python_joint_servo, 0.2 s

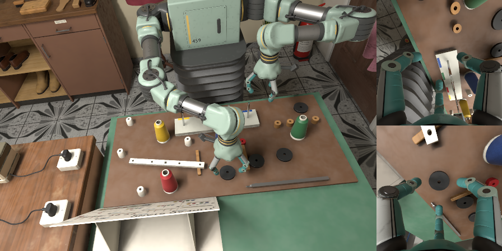R joints 85 2 -89 58 -129 107 82, 592 10 72, 0 0 -100, -49 87 0, 80, tips 0 -48 147, 41 24 147, -41 24 147. L joints 95 49 -87 140 -120 112 70, 331 193 150, 0 0 -100, 97 26 0, 80, tips 0 48 146, 41 -24 147, -41 -24 146. Torso joints 328. Base. Camera 1073 -63 878, -64 -5 -76, 6 99 -12
right.servo_j([1.486, 0.044, -1.549, 1.011, -2.249, 1.869, 1.430])
right.gripper.move(0.080)
right.move_thumb(0.000, -0.048, 0.147)
right.move_index(0.041, 0.024, 0.147)
right.move_middle(-0.041, 0.024, 0.147)
left.servo_j([1.654, 0.848, -1.519, 2.443, -2.089, 1.953, 1.225])
left.gripper.move(0.080)
left.move_thumb(0.000, 0.048, 0.146)
left.move_index(0.041, -0.024, 0.147)
left.move_middle(-0.041, -0.024, 0.146)
torso.move(0.328)
base.move(0.000, 0.000, 0.000)

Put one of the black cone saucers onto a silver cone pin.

right.servo_j([1.487, 0.045, -1.549, 1.012, -2.249, 1.870, 1.430])
right.move_index(0.041, 0.024, 0.146)
right.move_middle(-0.041, 0.023, 0.146)
left.servo_j([1.647, 1.083, -1.566, 2.456, -2.121, 1.932, 1.064])
left.gripper.move(0.079)
left.move_thumb(0.000, 0.047, 0.146)
